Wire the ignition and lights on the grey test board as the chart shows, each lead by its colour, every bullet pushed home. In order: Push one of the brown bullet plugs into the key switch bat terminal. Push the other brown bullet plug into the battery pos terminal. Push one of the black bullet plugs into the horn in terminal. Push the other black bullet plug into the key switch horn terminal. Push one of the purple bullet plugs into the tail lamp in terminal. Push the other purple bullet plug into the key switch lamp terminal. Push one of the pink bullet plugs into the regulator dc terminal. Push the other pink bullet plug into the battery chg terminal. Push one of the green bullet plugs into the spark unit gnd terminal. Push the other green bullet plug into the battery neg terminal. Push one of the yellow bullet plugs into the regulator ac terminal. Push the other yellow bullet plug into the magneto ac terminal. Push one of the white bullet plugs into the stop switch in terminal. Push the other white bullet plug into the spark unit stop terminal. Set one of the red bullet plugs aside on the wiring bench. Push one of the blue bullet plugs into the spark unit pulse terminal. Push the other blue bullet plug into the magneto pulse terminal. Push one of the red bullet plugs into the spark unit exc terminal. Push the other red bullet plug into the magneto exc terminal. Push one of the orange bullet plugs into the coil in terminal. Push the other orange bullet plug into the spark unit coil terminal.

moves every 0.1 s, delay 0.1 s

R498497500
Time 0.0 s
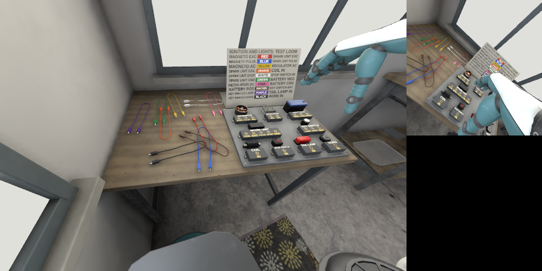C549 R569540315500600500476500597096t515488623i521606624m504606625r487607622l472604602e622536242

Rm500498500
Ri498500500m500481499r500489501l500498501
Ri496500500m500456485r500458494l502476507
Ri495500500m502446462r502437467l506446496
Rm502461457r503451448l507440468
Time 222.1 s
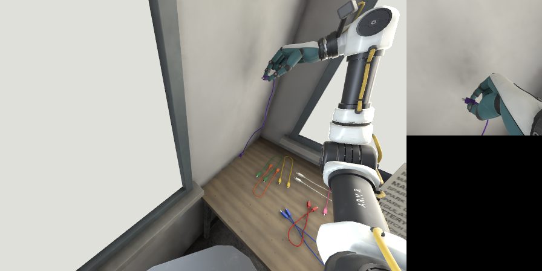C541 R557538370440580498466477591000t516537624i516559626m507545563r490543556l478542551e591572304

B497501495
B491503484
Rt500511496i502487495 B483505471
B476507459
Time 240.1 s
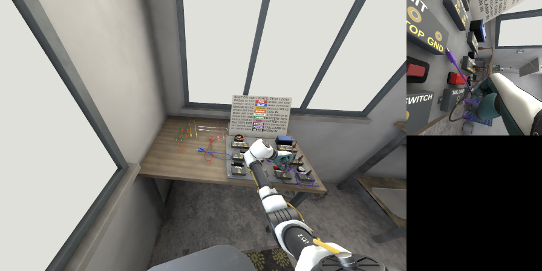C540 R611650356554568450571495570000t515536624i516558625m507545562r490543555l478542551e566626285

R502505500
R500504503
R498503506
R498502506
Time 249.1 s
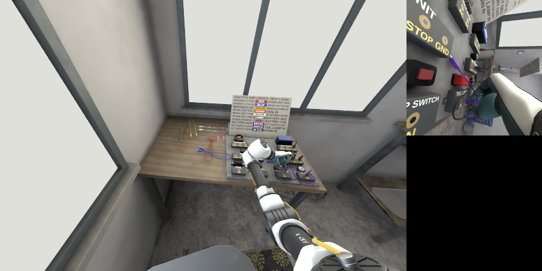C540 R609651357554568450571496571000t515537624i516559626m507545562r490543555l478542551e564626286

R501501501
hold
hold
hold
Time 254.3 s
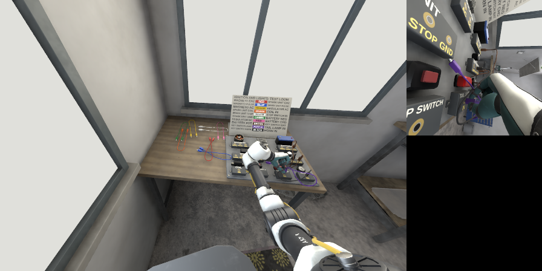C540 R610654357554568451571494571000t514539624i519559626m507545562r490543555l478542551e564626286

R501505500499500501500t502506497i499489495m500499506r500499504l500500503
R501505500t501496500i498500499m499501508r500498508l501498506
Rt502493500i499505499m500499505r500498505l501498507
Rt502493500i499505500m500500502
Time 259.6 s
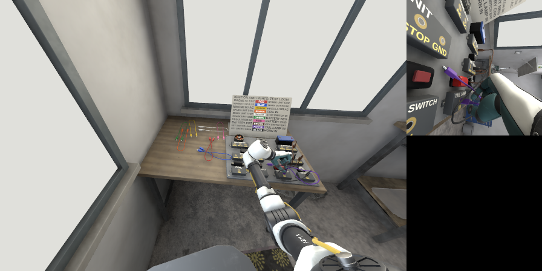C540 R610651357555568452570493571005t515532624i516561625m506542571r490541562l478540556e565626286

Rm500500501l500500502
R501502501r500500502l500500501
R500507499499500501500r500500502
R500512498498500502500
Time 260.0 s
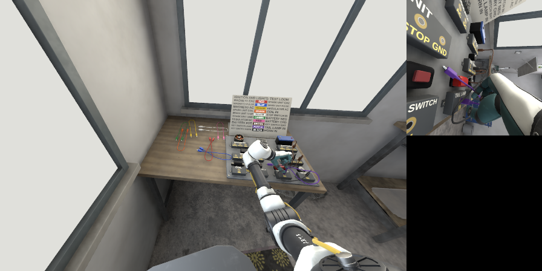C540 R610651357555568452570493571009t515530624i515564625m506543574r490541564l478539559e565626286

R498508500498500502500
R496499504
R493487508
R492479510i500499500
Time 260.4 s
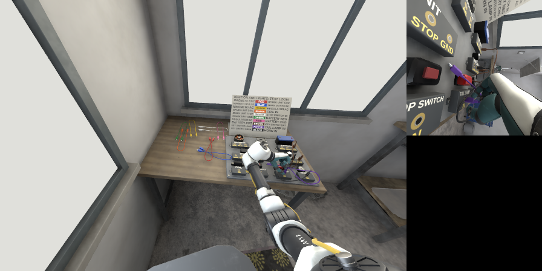C540 R609653357554568451571495571009t515530624i515564625m506543574r490541566l478539559e564626286

R492471511
R492466511
R493466510
R495469507
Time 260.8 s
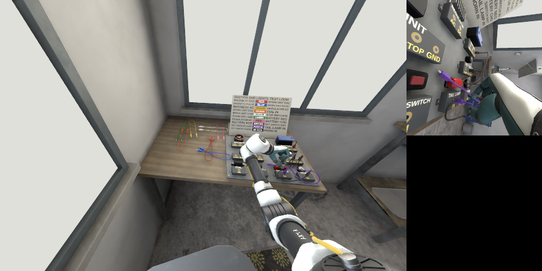C540 R606642360554568451571495571009t515530624i515564625m506543574r490541566l478539559e562624290

R497477505
R499484504
R500492503
hold
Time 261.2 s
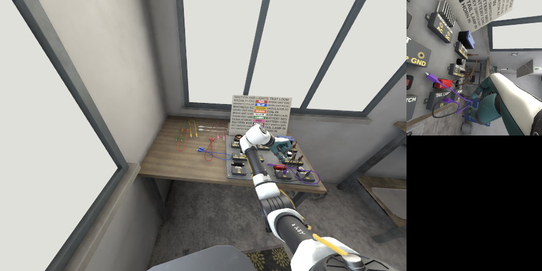C540 R604632362554568451571495571009t515530624i515564625m506543574r490541566l478539559e561621294

hold
hold
B500499500
B500496502
B499490505
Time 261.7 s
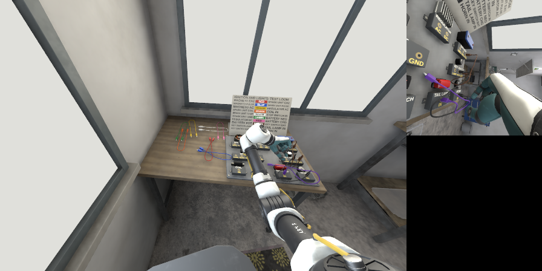C540 R604631362554568451571495571009t515530624i515564625m506543574r490541566l478539559e562621294

B499483508
B499477510
B499473513
B498468516
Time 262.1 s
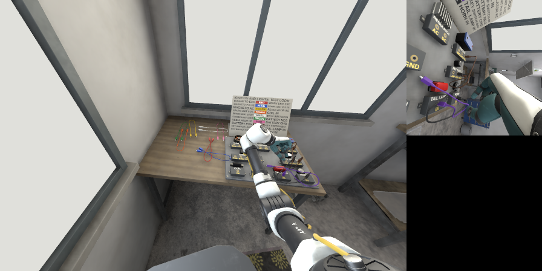C540 R605631362554568451571495571009t515530624i515564625m506543574r490541566l478539559e563621295

B498464518
R499501502 B498459520
B498455522
B498452524
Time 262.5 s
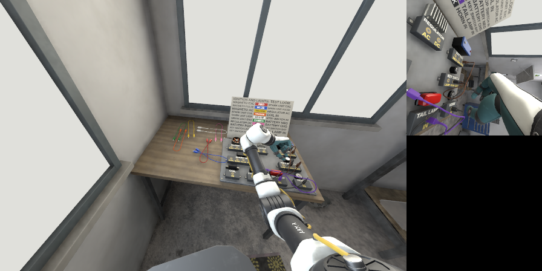C540 R605631362554568451571495571009t515530624i515564625m506543574r490541566l478539559e563621295

B498448526
B498446527
B497444527
B497444526
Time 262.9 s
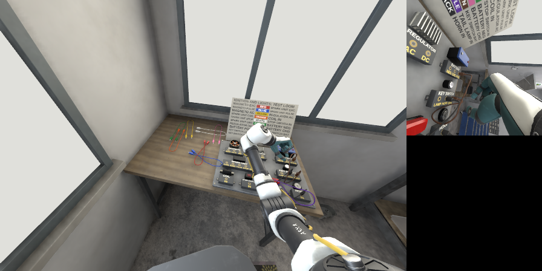C541 R605631359554568450571496571009t515530624i515564625m506543574r490541566l478539559e565621289

B497444526
B498444526
B498446526
B498448525
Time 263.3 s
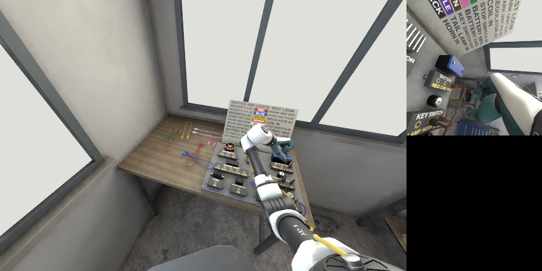C541 R605631359554568451571496571009t515530624i515564625m506543574r490541566l478539559e564622289

B498450524
B498452523
B498455522
B498459520
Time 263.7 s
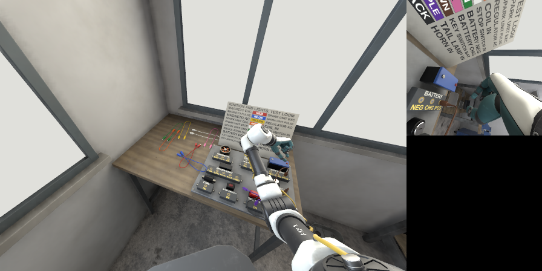C541 R605631359554568451571495571009t515530624i515564625m506543574r490541566l478539559e564622289

B498464517
B498467515
B498473513
B499479510
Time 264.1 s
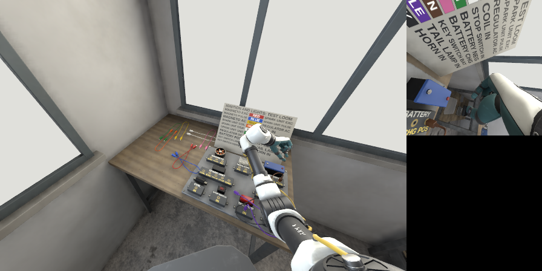C540 R602632360554568451571496571009t515530624i515564625m506543574r490541566l478539559e559622291

B499485507
B499491504
hold
hold
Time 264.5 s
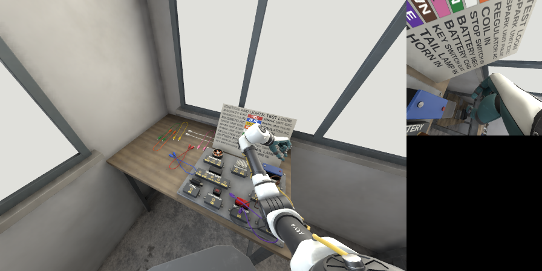C541 R601632360554568450571496571009t515530624i515564625m506543574r490541566l478539559e558622290

hold
hold
hold
hold
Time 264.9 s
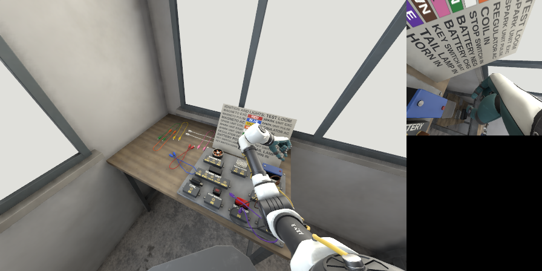C541 R601632360554568451571496571009t515530624i515564625m506543574r490541566l478539559e558622290

R500498499499498501500
R501496498498496503500
R502493498497493506500
R503492498495490508500
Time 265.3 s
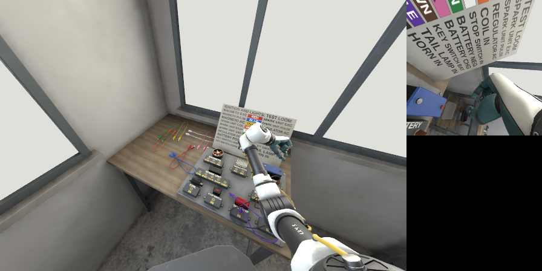C541 R602631360554569451568499573009t515530624i515564625m506543574r490541566l478539559e559622290

R502489499493485512500
R500489499491480514500
R496490499490476516500
R492493499489473516500
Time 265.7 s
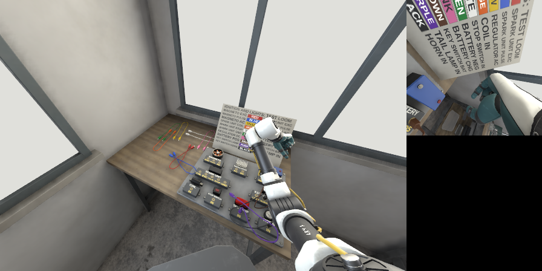C541 R602627360552573456549517586009t515530624i515564625m506543574r490541566l478539559e566621289

R488495499489470516500
R484496499490469515500
R481498498491469513500
R478499498493469512500
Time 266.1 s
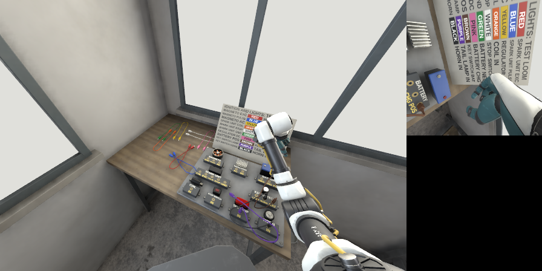C541 R598625360553578466507536593009t515530624i515564625m506543574r490541566l478539559e575618287

R475500497494468512500
R473499495494468512500
R472500493495468511500
R470500491496468510500
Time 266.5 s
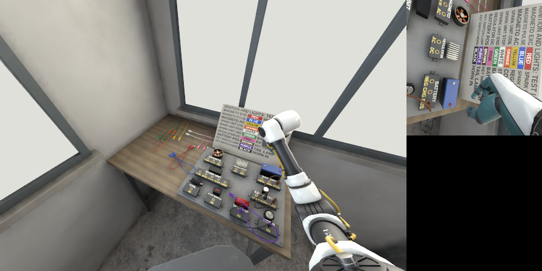C541 R588625360552584482462541582009t515530624i515564625m506543574r490541566l478539559e583615283

R467501488497467510500
R465502485498466510500
R464503482498465511500
R463503479498465511500
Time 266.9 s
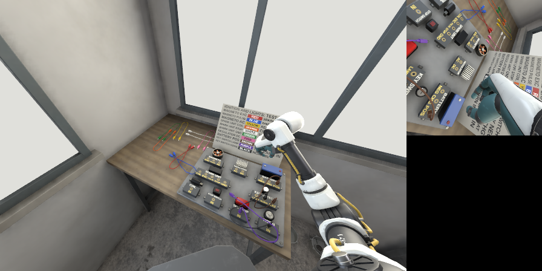C541 R575626356545589502424537554009t515530624i515564625m506543574r490541566l478539559e592611279

R460504475498464511500
R459505472499464512500
R458507467500463513500
R459508464500464513500
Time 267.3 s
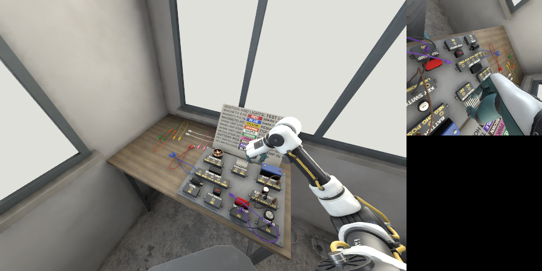C541 R559627347526595518404525509009t515530624i515564625m506543574r490541566l478539559e600605273

R461511460499465513500
R463513460499467513500
R468514464499471512500
R474513470499478510500
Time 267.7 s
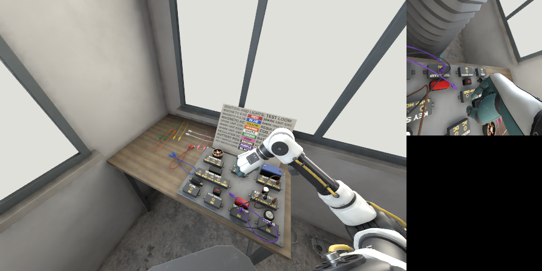C541 R543631332500597525407509463009t515530624i515564625m506543574r490541566l478539559e605602268

R482510478499485507500
R488507485499490505500
R494504493499495502500
hold
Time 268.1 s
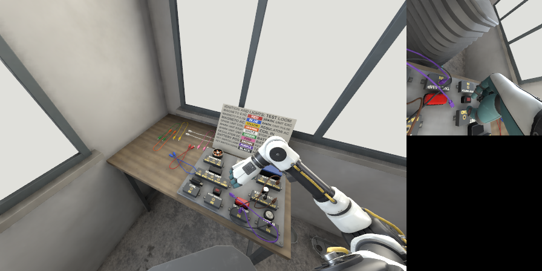C540 R536635325486596522416501446009t515530624i515564625m506543574r490541566l478539559e603606266

R499501499
hold
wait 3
R498500497
hold
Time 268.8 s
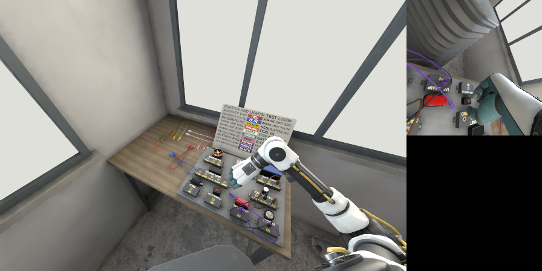C541 R536635324486597522416500445009t515530624i515564625m506543574r490541566l478539559e602607266

hold
R498501499
hold
hold
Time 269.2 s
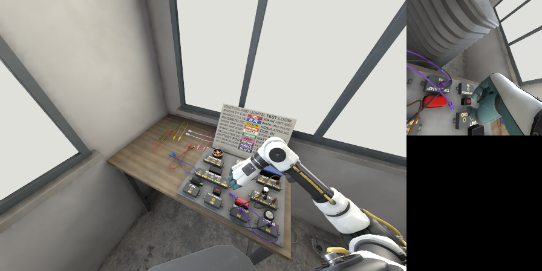C541 R535635324486597522416500445009t515530624i515564625m506543574r490541566l478539559e603607266

R499506499500501500500t500498500i500503500
R499513500500502500500
R498525501499504499500
R498534502498506498500
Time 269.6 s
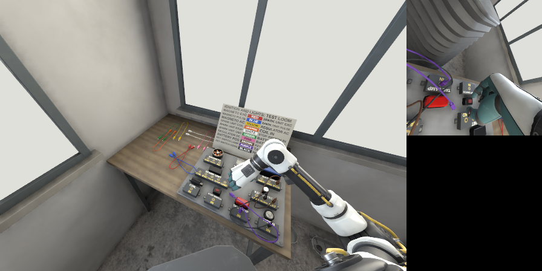C540 R535638324487597522415500447012t515528624i515566625m506544574r490541566l478539559e601609265

R497540502498507498500
R498540502498506499500
R498533501499504499500
R498525501499503499500
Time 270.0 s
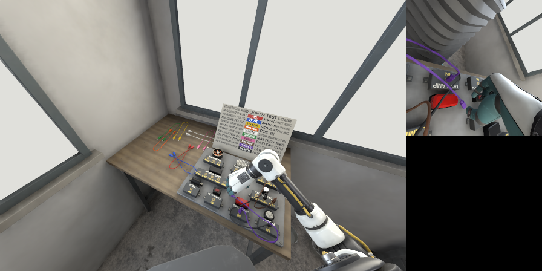C541 R535653325490598519411500454012t515528624i515566625m506544574r490541566l478539559e592621260

R498517500
R499512500
R500508499
R499505500
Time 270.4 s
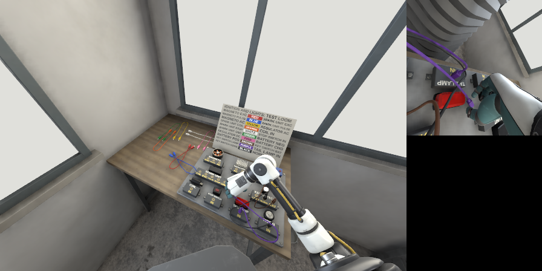C541 R534659326491598519410500455012t515528624i515566625m506544574r490541566l478539559e586626257

R499503499
hold
hold
hold
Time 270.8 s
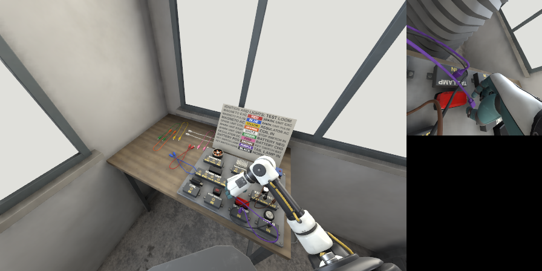C540 R534660325491598519410500456012t515528624i515566625m506544574r490541566l478539559e585626257

Rt500504500i500496500
hold
Rt500504500i500496500
Rt500503500i500496500
Rt500503500i500496500
